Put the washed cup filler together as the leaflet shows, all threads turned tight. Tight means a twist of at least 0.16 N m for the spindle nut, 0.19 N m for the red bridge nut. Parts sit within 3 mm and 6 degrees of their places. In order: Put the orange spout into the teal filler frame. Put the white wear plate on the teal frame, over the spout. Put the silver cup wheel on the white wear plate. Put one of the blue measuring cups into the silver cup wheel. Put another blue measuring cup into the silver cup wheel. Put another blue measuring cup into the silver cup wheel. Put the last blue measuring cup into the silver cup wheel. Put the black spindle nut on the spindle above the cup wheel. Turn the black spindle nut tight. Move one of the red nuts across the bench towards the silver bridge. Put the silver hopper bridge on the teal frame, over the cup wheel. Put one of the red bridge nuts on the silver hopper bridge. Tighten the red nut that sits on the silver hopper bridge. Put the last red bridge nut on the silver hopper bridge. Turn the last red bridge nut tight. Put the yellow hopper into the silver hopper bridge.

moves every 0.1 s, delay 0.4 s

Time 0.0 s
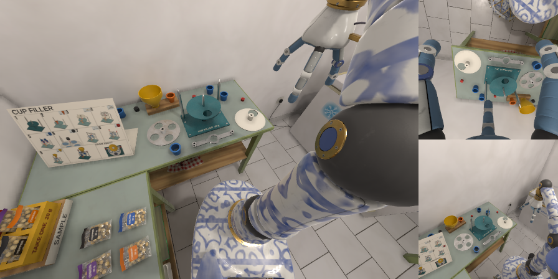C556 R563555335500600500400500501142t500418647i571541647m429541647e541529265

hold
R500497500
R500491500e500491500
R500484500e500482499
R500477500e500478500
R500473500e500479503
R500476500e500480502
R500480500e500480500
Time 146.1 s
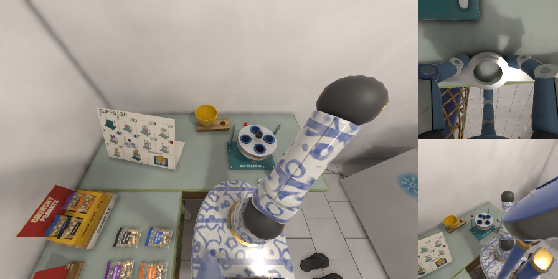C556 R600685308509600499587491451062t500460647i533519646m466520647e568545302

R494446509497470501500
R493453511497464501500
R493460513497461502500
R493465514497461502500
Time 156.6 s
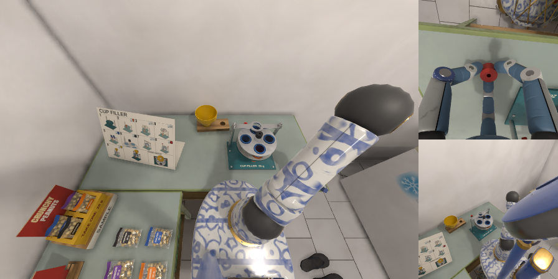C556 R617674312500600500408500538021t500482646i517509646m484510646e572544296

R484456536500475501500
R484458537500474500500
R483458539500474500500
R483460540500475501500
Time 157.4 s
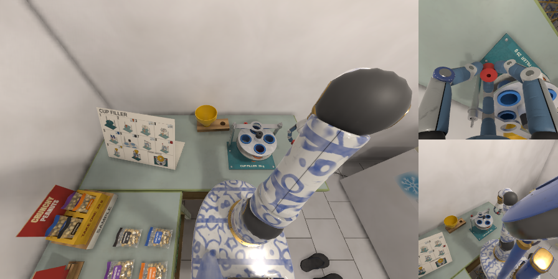C556 R603635345500600499404500472021t500482646i517509646m484510646e555536290

R489498527500495500500
R494509515500498500500
R497508506
hold
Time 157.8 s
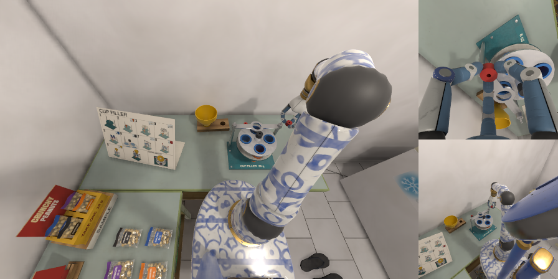C556 R596624362500600499412500452021t500482646i517509646m484510646e555538296

R500500500
R501500500501500500500
hold
hold
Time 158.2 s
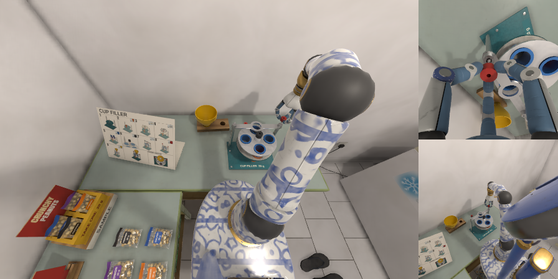C556 R594626367500600499413500450021t500482646i517509646m484510646e555540299

R500504498e497501502
R501509497
R500511498
R501509499
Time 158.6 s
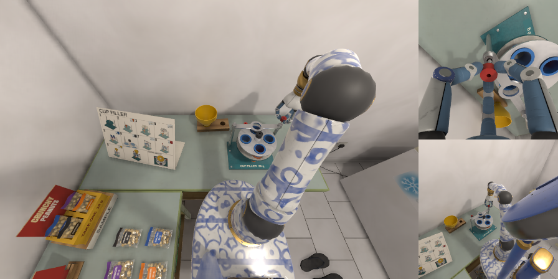C556 R594626367500600500413500450021t500482646i517509646m484510646e555540299

R500506500
hold
hold
hold
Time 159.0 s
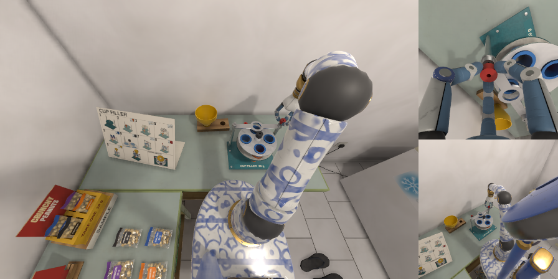C556 R594630366500600500413500450021t500482646i516509646m484510646e555540300

R500503500i484492492m514490492
R500507500500504500500
R501506500500525500500
R501502499499547500500
R500502500499557500500
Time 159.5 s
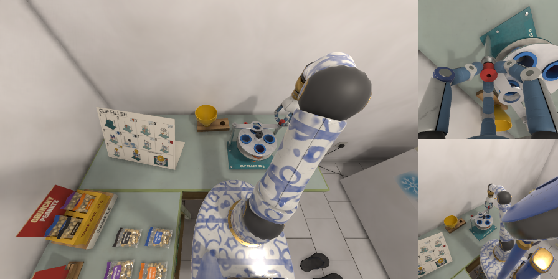C556 R594631366500600500413500450021t500482646i516509646m484509646e555540300

R501502500499560500500
R501502500500560500500
R501502500500560500500
R501502500499560500500e489503508
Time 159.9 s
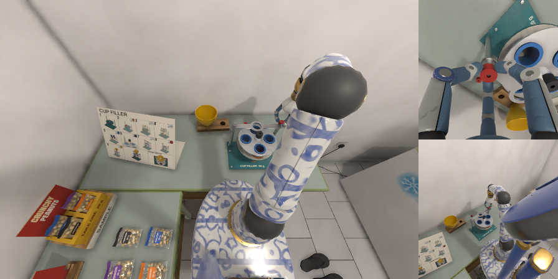C556 R594632366500600500400500496021t500483646i516510646m483509646e553541302

R501502500499560501500
R501502500499560500500
R501502500499560500500
R501502500499560500500e488505509
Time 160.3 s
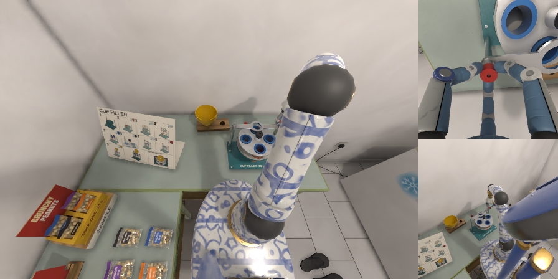C556 R594632366500600500434500575021t500483646i516509646m484510646e549541304

R501502500499559500500
R501502500499560500500
R501503500499560500500
R501503500499560500500
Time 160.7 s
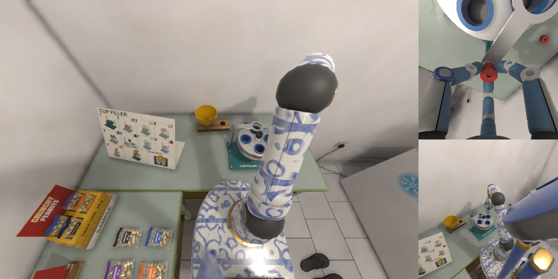C556 R594632366499600500529500596021t500482646i517509646m484509646e545543307

R501502500499560499500e485508511
R502503500499560499500
R501503500499560500500
R501503500499559500500
